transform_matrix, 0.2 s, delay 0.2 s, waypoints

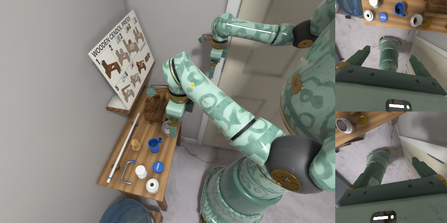R 356 -330 1134, 0 0 -100, 0 -100 0, 110. L 407 61 1176, 0 0 -100, 0 -100 0, 110. Base. Camera 311 362 1620, 26 -57 -78, -93 -37 -5
right matrix: 1.000 0.000 -0.001 0.356 0.000 -1.000 0.000 -0.330 -0.001 0.000 -1.000 1.134; gripper: 0.110
left matrix: 1.000 0.000 -0.001 0.407 0.000 -1.000 0.001 0.061 -0.001 -0.001 -1.000 1.176; gripper: 0.110
base: 0.000 0.000 0.000

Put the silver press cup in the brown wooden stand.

right matrix: 1.000 0.000 0.000 0.356 0.000 -1.000 0.000 -0.330 0.000 0.000 -1.000 1.134
left matrix: 1.000 0.000 0.000 0.407 0.000 -1.000 0.000 0.061 0.000 0.000 -1.000 1.176
base: 0.007 0.006 0.017
